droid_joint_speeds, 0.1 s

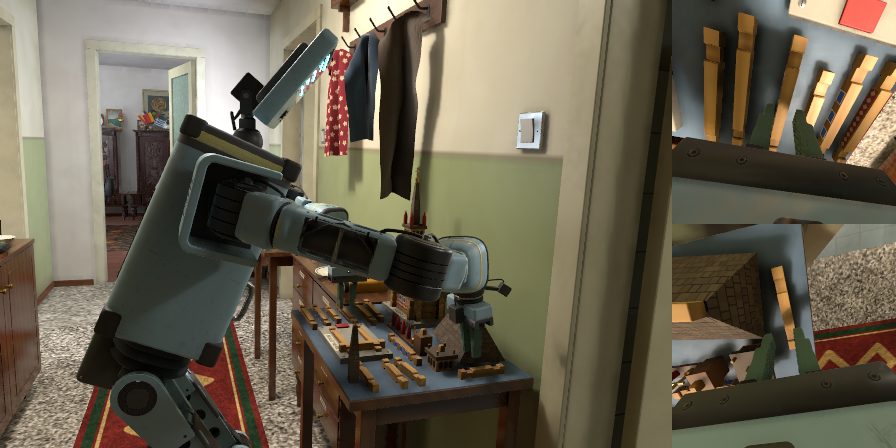R joints 98 37 -88 85 -108 76 47, 582 -219 65, 15 1 -99, 5 -100 -1, 25. L joints 99 49 -98 115 -107 77 -21, 421 216 43, 0 0 -100, -100 0 0, 25. Torso joints 437. Base. Camera -41 -1168 517, 29 94 -16, 96 -29 3

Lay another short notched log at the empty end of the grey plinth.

[-0.11, -0.02, -0.01, -0.14, -0.08, -0.16, -0.09, 0.77, 0.00, -0.01, 0.00, -0.01, 0.00, 0.00, 0.00, 0.78, 0.000, 0.000, 0.000, 0.00]
